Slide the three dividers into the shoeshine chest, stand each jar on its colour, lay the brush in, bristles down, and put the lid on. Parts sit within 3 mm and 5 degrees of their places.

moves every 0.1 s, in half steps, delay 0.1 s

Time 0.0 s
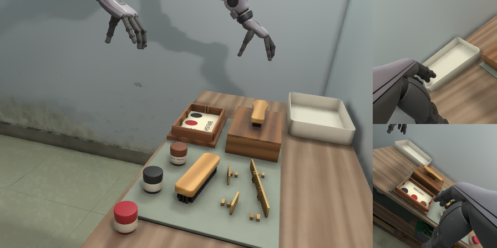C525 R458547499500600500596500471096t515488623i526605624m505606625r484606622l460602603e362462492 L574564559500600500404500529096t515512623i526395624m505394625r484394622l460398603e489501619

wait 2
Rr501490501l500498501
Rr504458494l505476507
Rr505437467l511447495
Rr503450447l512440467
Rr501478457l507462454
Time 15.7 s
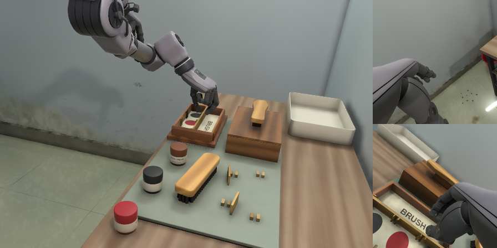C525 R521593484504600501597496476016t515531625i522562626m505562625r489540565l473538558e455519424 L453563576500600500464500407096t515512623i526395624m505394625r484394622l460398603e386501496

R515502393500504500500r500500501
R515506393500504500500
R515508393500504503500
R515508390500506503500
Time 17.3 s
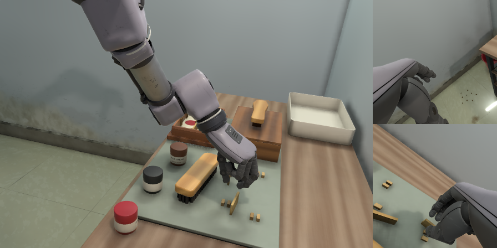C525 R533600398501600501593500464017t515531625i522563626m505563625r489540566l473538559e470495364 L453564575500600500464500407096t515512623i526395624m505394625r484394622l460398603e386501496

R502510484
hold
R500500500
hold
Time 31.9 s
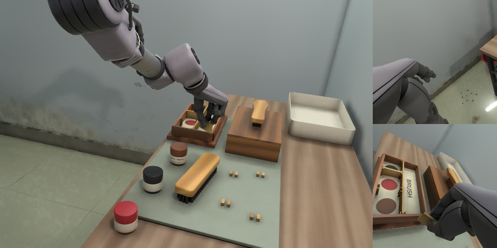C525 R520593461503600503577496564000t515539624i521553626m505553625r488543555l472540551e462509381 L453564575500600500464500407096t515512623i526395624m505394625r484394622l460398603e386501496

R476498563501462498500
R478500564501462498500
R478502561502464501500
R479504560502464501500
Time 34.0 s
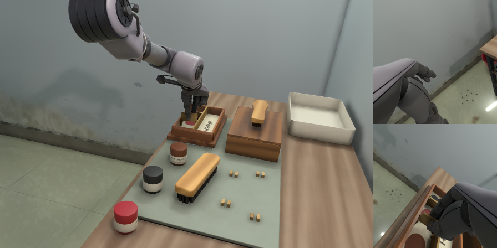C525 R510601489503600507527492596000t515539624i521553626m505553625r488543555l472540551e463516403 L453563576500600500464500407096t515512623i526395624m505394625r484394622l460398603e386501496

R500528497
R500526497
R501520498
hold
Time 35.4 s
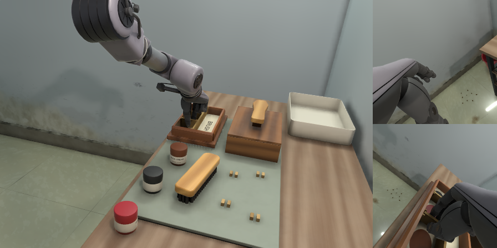C525 R511606489503600507527492596005t515536624i521556626m505556625r488543555l472540551e463517407 L453564576500600500464500407096t515512623i526395624m505394625r484394622l460398603e386501496

Ri501506499m500505499r500499505
R500496500t500499500i500502500m500502500r500499505l500499504
R500482500t500501501r500499505l500499504
R500464497500502500500m500499501r500499505l500499504
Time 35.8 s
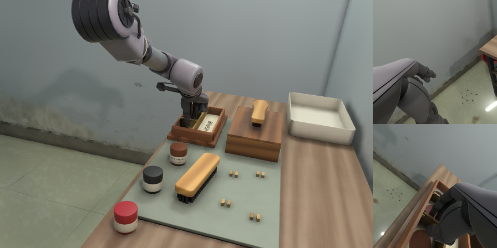C525 R510605489503600507527492596015t515532624i522562625m505562625r488542561l473539555e463517406 L453564576500600500464500407096t515512623i526395624m505394625r484394622l460398603e386501496

R495452483498512499500t500501500i500499500r500499504l500499503
R488450463497524500500t500498500i500501500m500501500
R478460437499532502500t500494500i500505500m500505500
R474472416499536502500t500491500i501509500m500509500
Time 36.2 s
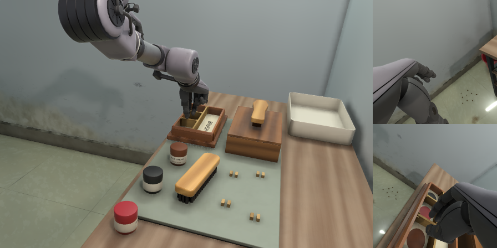C525 R509596484504600506538493592015t515532625i522562626m505562625r489540566l473538559e460516399 L453564576500600500464500407096t515512623i526395624m505394625r484394622l460398603e386501496

R471484401499540502500t500490500i501510500m500511500
R469492394499540502500t500489500i501511500m500511500
R467498393499538502500t500489500i501511500m500511500
R465500392499538502500t500488500i501511500m500511500
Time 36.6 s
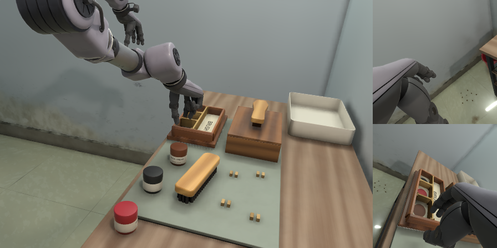C525 R503592463504600503561495579040t515520625i523575626m505575625r489540566l473538559e451510382 L453564576500600500464500407096t515512623i526395624m505394625r484394622l460398603e386501496

R467500390498538503500t500490500i501509500m500509500
R468500391498538503500
R469502390498538503500
R468504391499538502500
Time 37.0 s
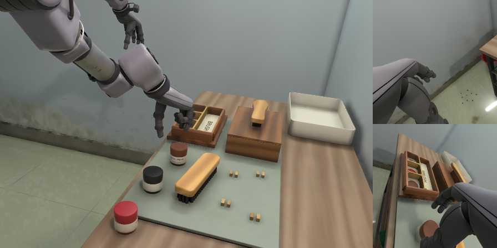C525 R496592441503600501581497559061t515509625i524585626m505585625r489540566l473538559e444501368 L453564575500600500464500407096t515512623i526395624m505394625r484394622l460398603e386501496

R469506394500538503500
R469510397500538503500
R473514408500534503500
R478516424499528502500
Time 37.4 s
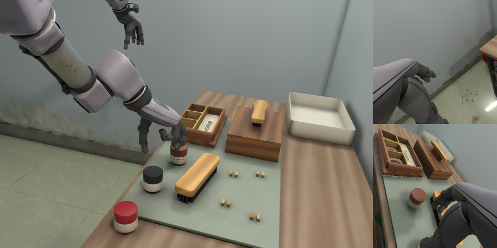C525 R490593419501600500593499536062t515508625i524585626m505585625r489540566l473538559e440491358 L453564575500600500464500407096t515512623i526395624m505394625r484394622l460398603e386501496

R485516448499520502500
R489514469500512503500
R495510486500506503500
R499504494
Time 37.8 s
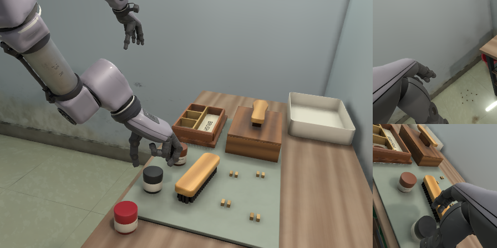C525 R487596409500600500597500524062t515508625i524585626m505585625r489540566l473538559e438488355 L453564576500600500464500407096t515512623i526395624m505394625r484394622l460398603e386501496

hold
hold
R500516500
R503530500501502498500t500502500i500499500m500498500
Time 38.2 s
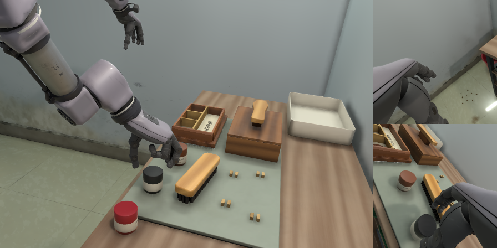C525 R487597409500600500597500523062t515508625i524585626m505585625r489540566l473538559e438488355 L453564575500600500464500407096t515512623i526395624m505394625r484394622l460398603e386501496

R502534501t500505500i500496500m500495500
R500530500m500495500
R500520500t500504500i500496500m500495500
Rt500504500i500495500m500495500
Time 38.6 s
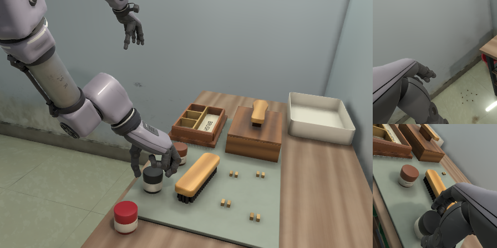C525 R487603409500600500597500522054t515512625i524582626m505581625r489540566l473538559e440492358 L453564576500600500464500407096t515512623i526395624m505394625r484394622l460398603e386501496

Rt500504500i500495500m500495500
Rt500504500i500495500m500495500
Rt500504500i499495500m500495500
Rt500504500i499494500m500495500
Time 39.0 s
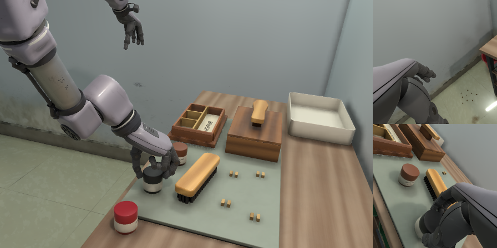C525 R487604409500600500597500522044t515516625i523576626m505575626r489540566l473538559e440493359 L453564575500600500464500407096t515512623i526395624m505394625r484394622l460398603e386501496

Rt500500499i499494500m500500499
R500498500t500510498i500496499m500496498r500500499
R500490500t501521496i499493498m500492497r500500497l500500498
R500480500t502529493i499489497m500488496
R500470500t503526494i499488497r500500497l500500497
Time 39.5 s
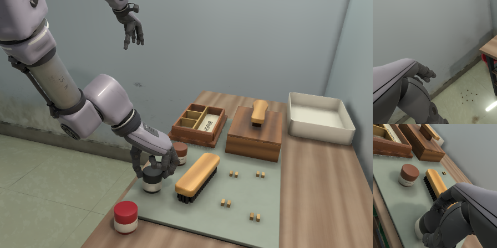C525 R487603409500600500597500522041t515518624i523573625m505573625r489540565l473538559e440492359 L453564576500600500464500407096t515512623i526395624m505394625r484394622l460398603e386501496

R500462500t503526494i499486497m500486496r500500497
R500456500l500500498
R500456500r500500497l500500498
R500464500
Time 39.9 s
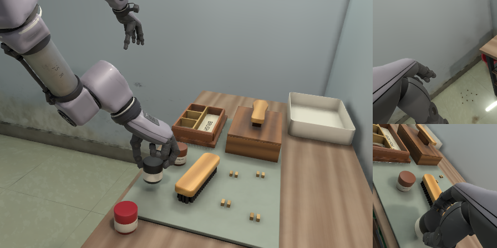C525 R487596409500600500597500522040t515518624i523573625m505572625r489540561l473538556e438488355 L453564576500600500464500407096t515512623i526395624m505394625r484394622l460398603e386501496

R500474500t503527493i499487497r500501497l500501498
hold
hold
R500500500m500487496r500501499l500501498
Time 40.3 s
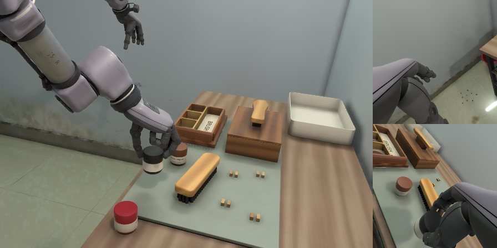C525 R487590409500600500597500522039t515518624i523573625m505572625r488541557l473538553e438484352 L453564576500600500464500407096t515512623i526395624m505394625r484394622l460398603e386501496

hold
R500498503
R506496518
R512494537
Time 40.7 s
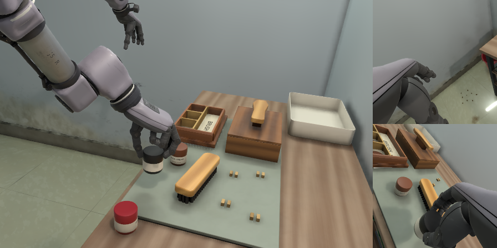C525 R487590409500600500597500522039t515518624i523573625m505573625r488542557l472539551e438484352 L453564575500600500464500407096t515512623i526395624m505394625r484394622l460398603e386501496

R519492566
R525490588498500499500
R529488606
R530490607
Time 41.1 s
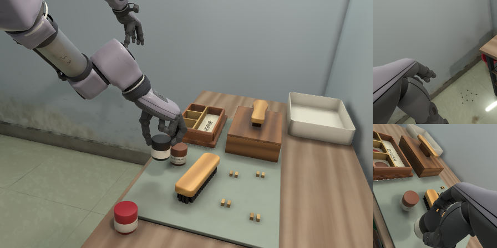C525 R492588424501600500597499522039t515518624i523573625m505573625r488542557l472539551e437491358 L453564576500600500464500407096t515512623i526395624m505394625r484394622l460398603e386501496

R533492610
R532492609
R532492611
R532494611
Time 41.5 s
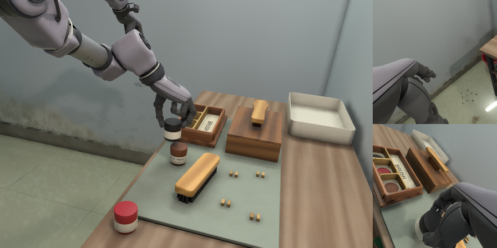C525 R498587446501600500597499522039t515518624i523573625m505573625r488542557l472539551e437504373 L453564575500600500464500407096t515512623i526395624m505394625r484394622l460398603e386501496

R533494610497500500500
R532492609
R532492609
R532494609
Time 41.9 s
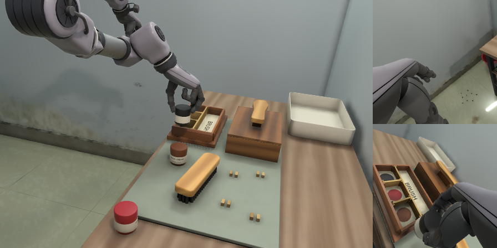C525 R505585469500600498597500522039t515518624i523573625m505573625r488542557l472539551e441514394 L453563576500600500464500407096t515512623i526395624m505394625r484394622l460398603e386501496

R533494610
R533494610
R531498606
R532502609
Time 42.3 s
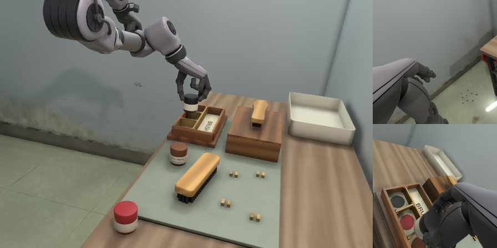C525 R512585492500600498597500522039t515518624i523573625m505573625r488542557l472539551e447519415 L453564575500600500464500407096t515512623i526395624m505394625r484394622l460398603e386501496

R530512602498500499500
R527522589
R517534559
R509544527
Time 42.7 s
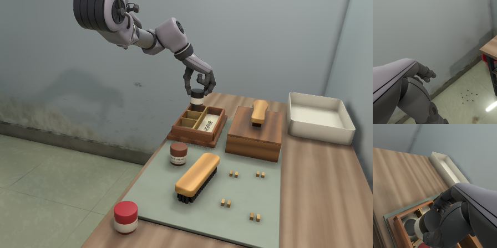C525 R518588512501600497597500522039t515518624i523573625m505573625r488542557l472539551e454518437 L453563576500600500464500407096t515512623i526395624m505394625r484394622l460398603e386501496

R502548507
R502544501
R500532500
R500522500
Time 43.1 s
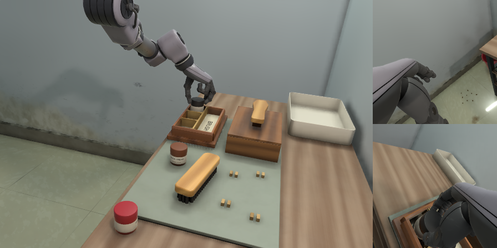C525 R518597514501600497597500522039t515518624i523573625m505573625r488542557l472539551e457515444 L453564576500600500464500407096t515512623i526395624m505394625r484394622l460398603e386501496

hold
R501504498
hold
R498500499
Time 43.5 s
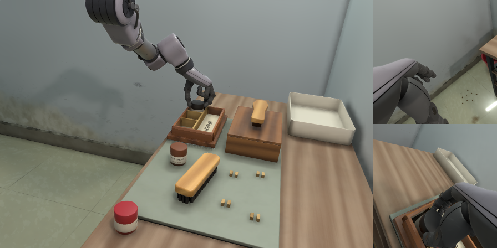C525 R518599514501600497597500522039t515518624i523573625m505573625r488542557l472539551e458515446 L453564575500600500464500407096t515512623i526395624m505394625r484394622l460398603e386501496

Rt503520496i499490498m500490497r500501499l500501500
R500500500500498500500t501507499i500497499m500497499r500501500
Rt499500500i500501500m500501500r500499500l500499500
Rt499500500r500499501l500499500
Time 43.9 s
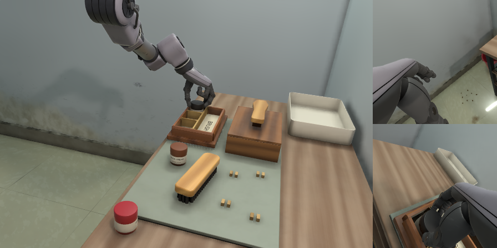C525 R518599514501600497597500523041t516517624i523574625m505573625r488543556l472540551e458515446 L453564576500600500464500407096t515512623i526395624m505394625r484394622l460398603e386501496

Rt500499500i500501500m500501500
hold
Rt500498500i500503500m500503500
Rt500495500i501505500m500506500r500499502l500499502
Rt500496500m500505500r500499505l500499505
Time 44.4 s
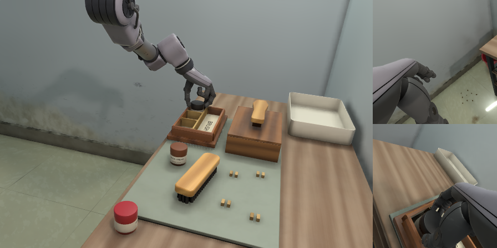C525 R518599514501600498597500523046t515515625i523576625m505576625r488542557l472539551e458515445 L453564576500600500464500407096t515512623i526395624m505394625r484394622l460398603e386501496

Rt500498500r500499505l500499506
R500498500t500501500r500499506l500499505
R500482500l500500503
R498464496500502500500t500499500i500502500m500502500r500500503l500500502
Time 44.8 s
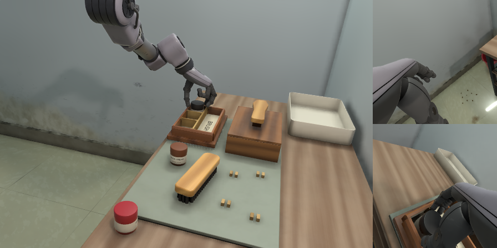C525 R518599514501600498597500523053t515512625i523580625m505580625r489540564l473538558e458515445 L453564576500600500464500407096t515512623i526395624m505394625r484394622l460398603e386501496

R492454471500514500500t500495500i501505500m500505500
R487454442500526500500r500500501
R481470414502534501500t500497500
R479484397502534501500
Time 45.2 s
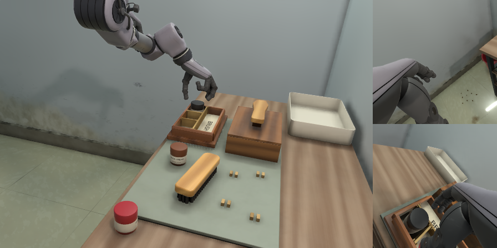C525 R516590506501600498599500511061t515509625i524584625m505585625r489540566l473538559e454517438 L453564576500600500464500407096t515512623i526395624m505394625r484394622l460398603e386501496

R477498390500534500500i500501500
R476502387500532500500
R476506387500532500500
R477508390500530500500
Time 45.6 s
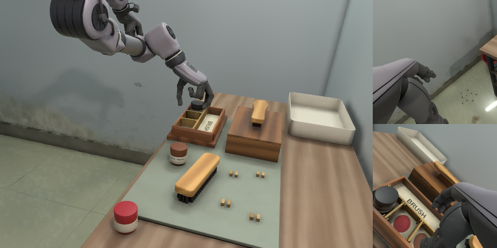C525 R512589484500600499599500488062t515508625i524585625m505585625r489540566l473538559e448519421 L453564576500600500464500407096t515512623i526395624m505394625r484394622l460398603e386501496

R475510389500530500500
R475510392500530500500
R477514390500530500500
R479516397500530500500
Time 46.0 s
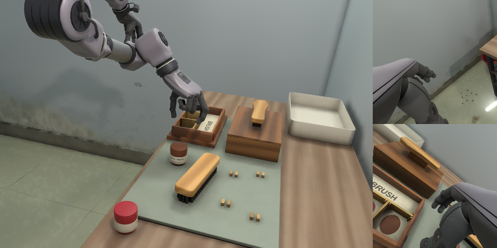C525 R506591461500600500594500466062t515508625i524585625m505585625r489540566l473538559e443517404 L453564576500600500464500407096t515512623i526395624m505394625r484394622l460398603e386501496

R482518412500526500500
R484520426500522500500
R488520450500516500500
R492518468500510500500
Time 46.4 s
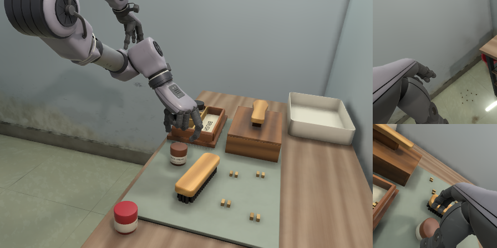C525 R503595443500600501587500450062t515508625i524585625m505585625r489540566l473538559e441514393 L453564575500600500464500407096t515512623i526395624m505394625r484394622l460398603e386501496

R495510486
R499504494498502499500
R500500500
hold
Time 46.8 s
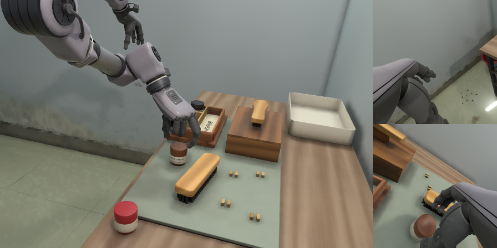C525 R502597440501600500585500447062t515508625i524585625m505585625r489540566l473538559e441513391 L453564576500600500464500407096t515512623i526395624m505394625r484394622l460398603e386501496

hold
hold
R502516501499500502500
R502530501t500501500i500498500m500498500
R503534500t500505500i499495500m500495500
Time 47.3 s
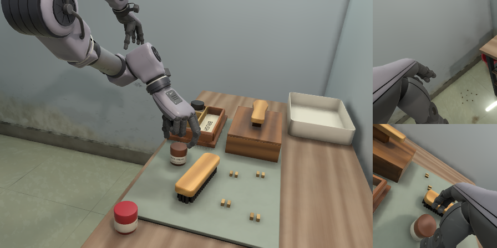C525 R502598440500600500585500447062t515508625i524585625m505585625r489540566l473538559e441514392 L453564575500600500464500407096t515512623i526395624m505394625r484394622l460398603e386501496

R501528498
R500516500t500504500i500495500m500495500
Rt500504500i500495500m500495500
Rt500504500i500495500m500495500
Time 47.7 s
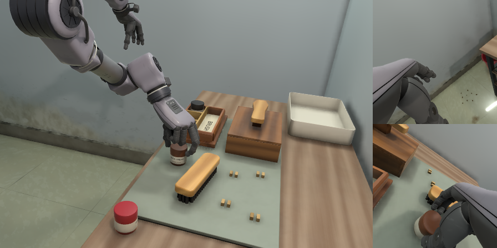C525 R502603440500600500585500447053t515513625i524580625m505580625r489540566l473538559e442515394 L453564575500600500464500407096t515512623i526395624m505394625r484394622l460398603e386501496

Rt500504500i500495500m500495500
Rt500504500i500495500m500495500
Rt500504500i500495500m500495500
Ri500499500m500499500
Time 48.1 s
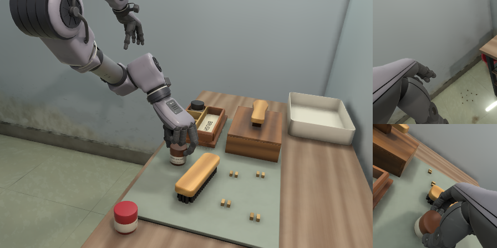C525 R502603440500600500585500447043t515516625i523574625m505574625r489540566l473538559e442515394 L453564575500600500464500407096t515512623i526395624m505394625r484394622l460398603e386501496

Rt501515497i500495499m500495498r500500498l500500498
R500492500t502524495i499490498m500491497r500500497
R500482500t502526493i499488497m500488496l500500497
R502470501t502526494i499485497m500486496r500500497
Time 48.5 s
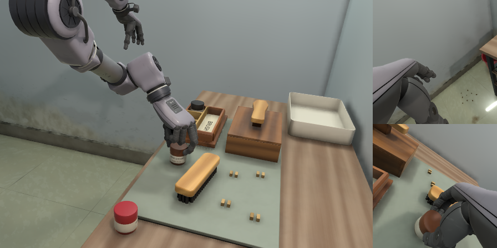C525 R502602440500600500585500447040t515519624i523574625m505574625r489540564l473538557e442515394 L453564576500600500464500407096t515512623i526395624m505394625r484394622l460398603e386501496

R502462501r500500497l500500498
R500456500l500500498
R500454497r500500497l500500498
R500464500
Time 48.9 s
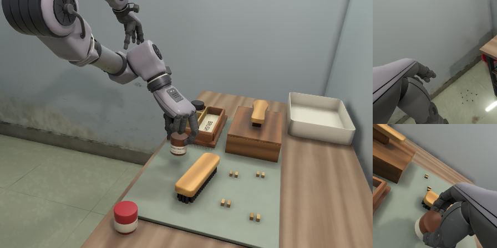C525 R502594440500600500585500447040t514518624i523573625m505573625r489540560l473538555e441514391 L453564576500600500464500407096t515512623i526395624m505394625r484394622l460398603e386501496

R502474501t503527493r500501497l500501498
hold
R500496500
Rr500501499l500501498
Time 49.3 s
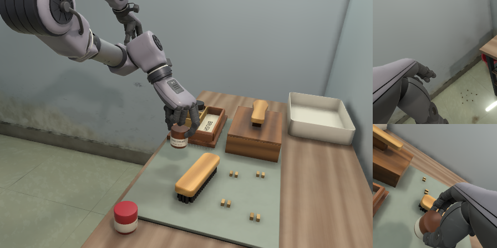C525 R502590440500600500585500447040t514519624i523573625m505573625r488541557l473539553e440513389 L453564576500600500464500407096t515512623i526395624m505394625r484394622l460398603e386501496

hold
R500498503
R504496518502502501500r500501499l500501500
R506492541502506501500
R510488571500512500500
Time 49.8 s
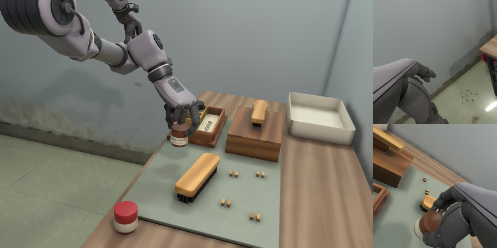C525 R503589443500600500584501446040t514519624i523573625m505573625r488542556l472540551e441513390 L453564575500600500464500407096t515512623i526395624m505394625r484394622l460398603e386501496

R514486595500516500500
R516484609500516500500
R517486612500518500500
R515496608500520500500
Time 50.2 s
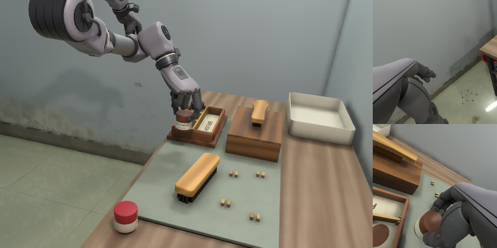C525 R506586463500600500578500437040t514519624i523573625m505573625r488543556l472540551e444518408 L453564575500600500464500407096t515512623i526395624m505394625r484394622l460398603e386501496

R515506598500518500500
R511526567500514500500
R506542535500510500500
R501548508500506500500
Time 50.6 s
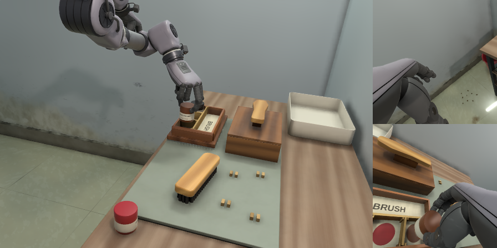C525 R508590480500600500570500428040t514519624i523573625m505573625r488543556l472540551e449519430 L453563576500600500464500407096t515512623i526395624m505394625r484394622l460398603e386501496

R500544503
R500532500
R500522500t504527494
R500510500
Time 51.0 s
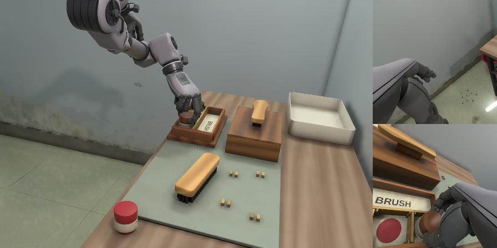C525 R508598481500600500568500427040t514519624i523573625m505573625r488543556l472540551e451518435 L453564576500600500464500407096t515512623i526395624m505394625r484394622l460398603e386501496

hold
hold
hold
R500500500t501514497i499493498m500493498
Rt500500499i500499500m500499500
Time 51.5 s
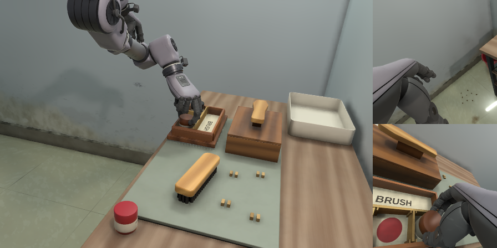C525 R508599481500600500569500427040t515518625i523573625m505573625r488543556l472540551e452518436 L453564575500600500464500407096t515512623i526395624m505394625r484394622l460398603e386501496

Rt500499500i500501500m500501500
hold
Rt500501500i500501500m500501500
Rt501500500i500501500m500501500
